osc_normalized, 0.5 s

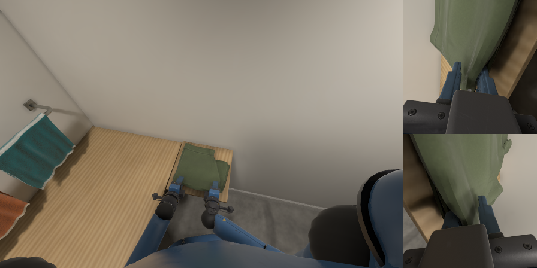R 400 -128 700, 78 -28 -56, 53 -19 83, 28. L 446 55 712, 77 -29 -56, -53 19 -83, 28. Base. Head -8 52. Camera 105 -10 1555, 61 -9 -79, -14 -99 0

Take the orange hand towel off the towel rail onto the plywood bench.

[-0.081, 0.028, 0.030, 0.004, 0.023, 0.000, 0.40, -0.078, 0.029, 0.031, 0.010, 0.022, 0.000, 0.40, 0.000, 0.000, 0.000, 0.000, 0.000]
